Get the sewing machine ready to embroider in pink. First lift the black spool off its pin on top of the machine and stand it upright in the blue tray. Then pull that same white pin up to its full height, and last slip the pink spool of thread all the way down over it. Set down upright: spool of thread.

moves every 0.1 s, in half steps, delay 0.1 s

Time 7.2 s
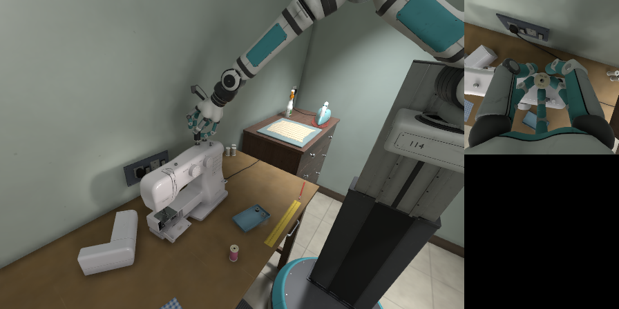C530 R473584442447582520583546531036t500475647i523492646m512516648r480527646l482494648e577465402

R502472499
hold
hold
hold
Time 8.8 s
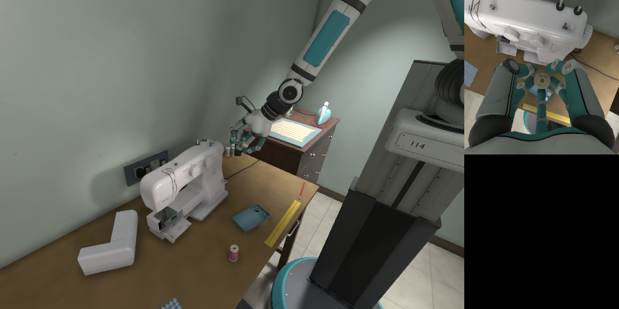C530 R516587415445582517581546537036t500475647i523492646m512516648r480527646l482494648e594444391

R560580462499494498500
R551588470
R542596475500498500500
R533600481500498500500
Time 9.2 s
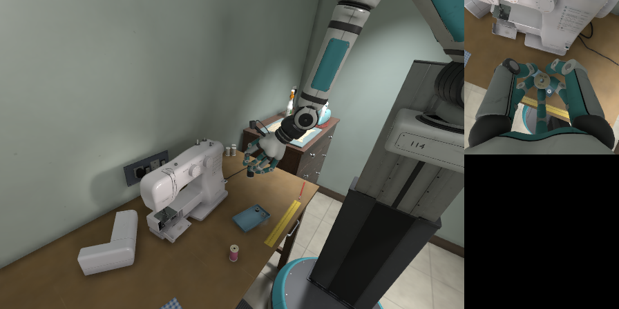C530 R528604407446583515580546539036t500475647i523492646m512516648r480527646l482494648e586451392

R523602487
R515604490500498500500
R510604494
R506602498
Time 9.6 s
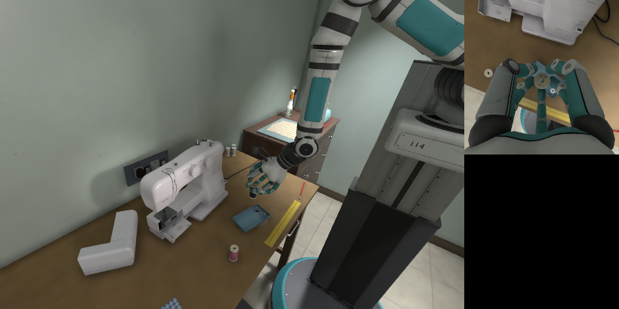C530 R532627405446583515580545540036t500475647i523492646m512516648r480527646l482494648e571470394

R502588499
R501572502
R501544502
hold
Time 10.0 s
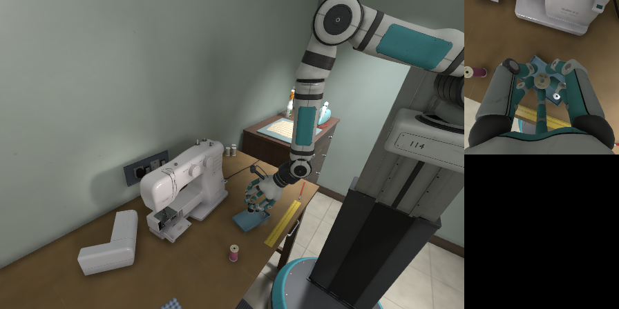C530 R532645405446583515580545540036t500475647i523492646m512516648r480527646l482494648e563490396

R502500499
hold
hold
R500510500
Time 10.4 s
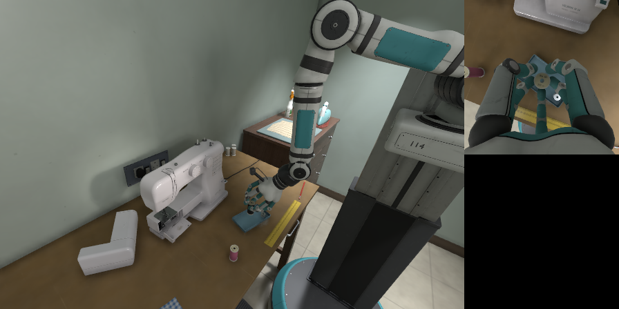C530 R532646405446583515580545540036t500475647i523492646m512516648r480527646l482494648e563492397

R499526503
R500536504
R499538503
R501534502501502502500
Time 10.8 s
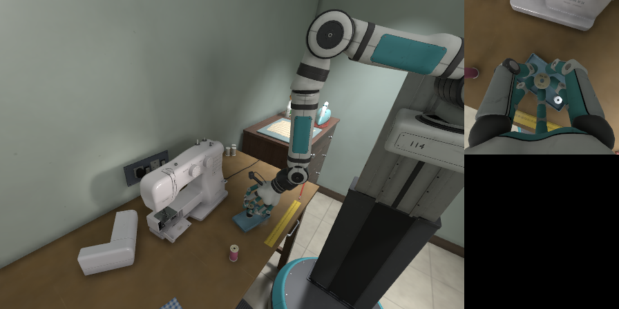C530 R532652406446583515580545540036t500475647i523492646m512516648r480527646l482494648e562497397

R502528499
R504516499
hold
hold
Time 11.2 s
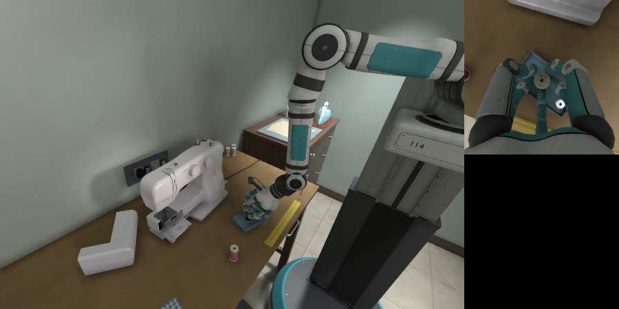C530 R532657406445582515580546539036t500475647i523492646m512516648r480527646l482494648e561504397

R502498499t500496500i505498500m502503500l496499500
Rt500493500i504499500
Rt500492500i504499499m502503500l496499500
Rt500494500i505498500m503503500l496499500
Rt500496500i505498500m503503500l496499500
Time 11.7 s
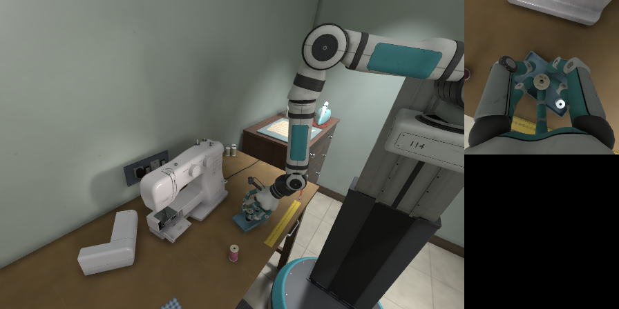C530 R532657406445582515580546539042t500469647i527491646m513519648r480527646l479493648e561504397

Ri505498501m503503500l496499500
Rm502504499l496499499
Rm502504499l496499499
Rm502504499l496499499
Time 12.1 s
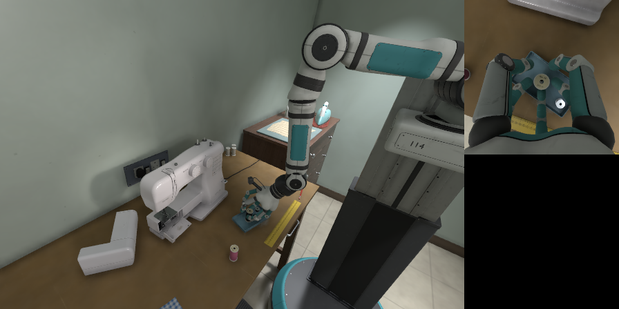C530 R532657406445582515580546539048t500465647i532489647m516522648r480527646l475492648e561504397

Rm503503499l496498499
Rm503503499l496498499
Rm502503500l496498500
R502496499
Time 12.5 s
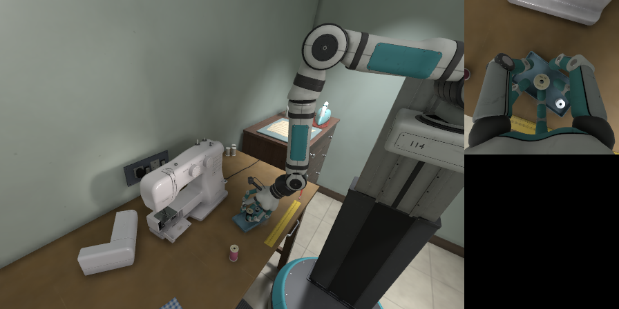C530 R532657406445582515580546539051t500465647i532489647m519526647r480527646l470490646e561504397

R506476500m501501500
R510450498
R509426496
R507410497
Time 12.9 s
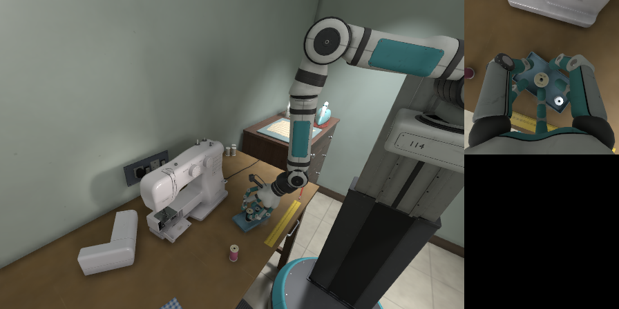C530 R532652405445582515580546539052t500465647i532489647m520528647r480527646l468489647e561499397

R504400499
R502396499
R498394501
R493394505
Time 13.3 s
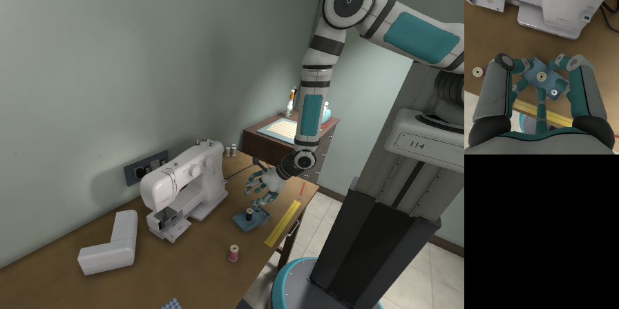C530 R533632405445582515580546539052t500465647i532489647m520528647r480527646l468489647e567478396

R485396510
R476398516498502501500
R466402522
R457408527500504500500
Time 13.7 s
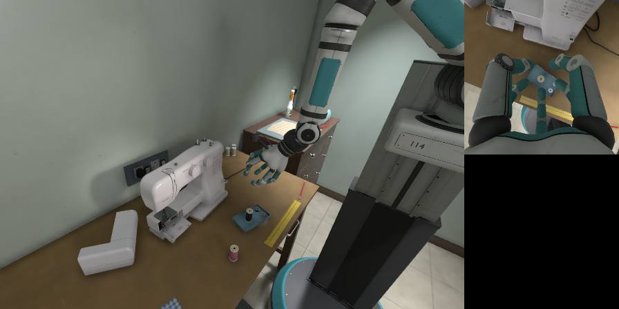C530 R530610407445582515580546539052t500465647i532489647m521528647r480527646l468489647e580458393

R445418534
R434430540500504500500
R425442546500506500500
R421452550501506502500
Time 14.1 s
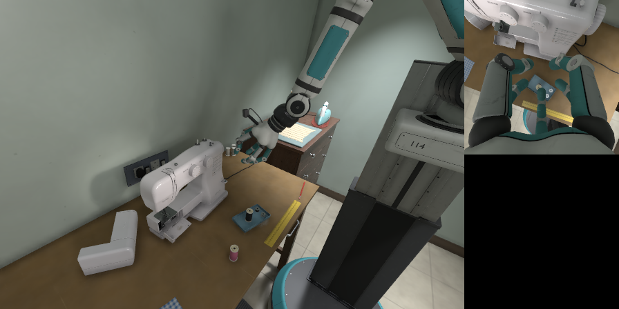C530 R519592414445582516581546537052t500465647i532489647m521528647r480527646l468489647e591447392

R417464551501504502500
R415476552500504500500
R414486554500504500500
R412492555501504502500
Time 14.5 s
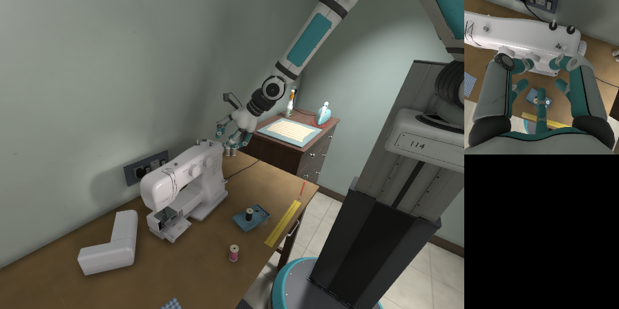C530 R501585425446582518582546534052t500465647i532489647m521528647r480527646l468489647e589449395

R416498554501504502500
R421500550
R433502543501502502500
R449504535501502502500
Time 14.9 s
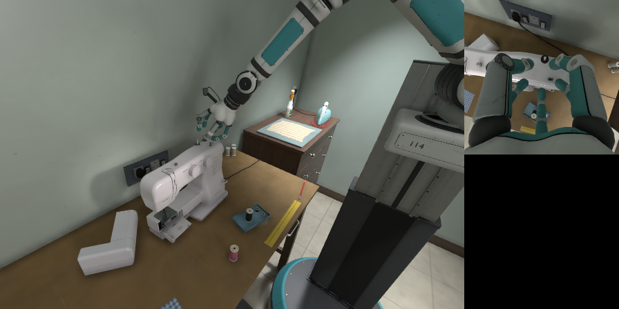C530 R482584436447582520583546532052t500465647i532489647m521528647r480527646l468489647e581459399

R473502519
hold
R502496499
hold
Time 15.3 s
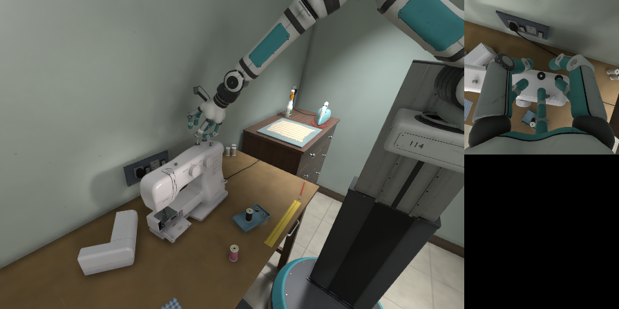C530 R475585441447582521583546531052t500465647i532489647m521528647r480527646l468489647e578464401

R500500500499500498500t500502500i498501500m499499500r501499500l502501500
R498508501497500493500t500506500i495502500m497496500r503496500l505502500
R496516501494500485500t500509500i492503500m495493500r505493500l508503500
R496522501491500478500t500510500i490503500m493491500r506491500l510503500
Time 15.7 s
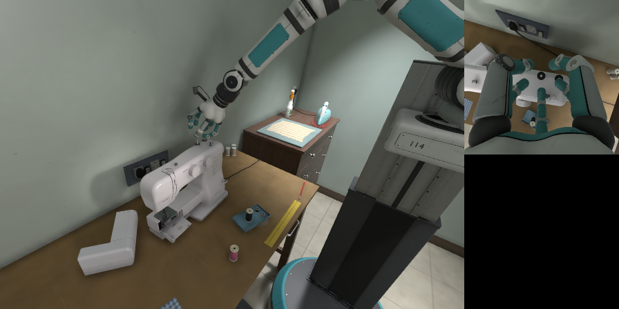C530 R474586441448583520584545531049t500467647i531490647m520527647r481526647l469490647e577465402

R494522502491500476500t500511500i489503500m493491500r506492500l510503500
R494522502492500479500t500505498i493502497m496495497r504495497l507502497
R498522501494500483500t500501500i499501500m499499500r501499500l501501500
R500520500t500502500i498501500m499498500r501499500l502501500
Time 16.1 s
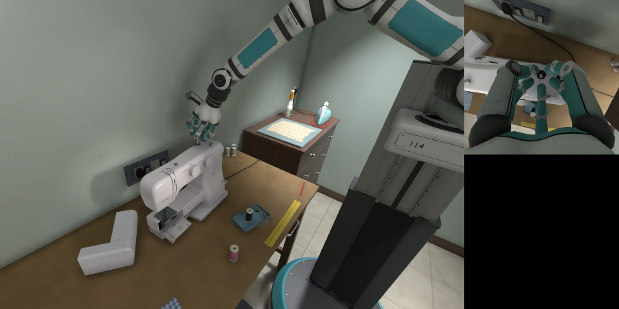C530 R473591442462591515590533528026t500479646i520493647m513517646r488517646l480493646e573472403

R502518499t500504498i495502498m497496498r503496498l505502498
R504516499t500510495i486505493m491488493r508489493l514504493
R502512499t500500501i500500501m499499501r500500501l501500501
R502506499t500502500i497501499m498497499r502498499l503501499
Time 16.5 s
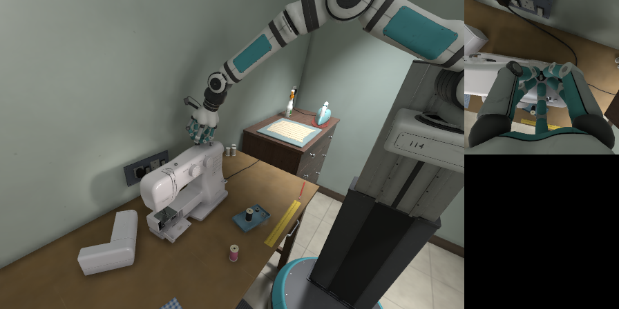C530 R473596442466593513591529528016t500484644i515495644m509513644r491512644l485495644e571477404

Rt500495503i506498504m504505504r496505504l494498504
Rt500498501r498503502
hold
Rt500501501i500500501m500500501r500501501l500500501
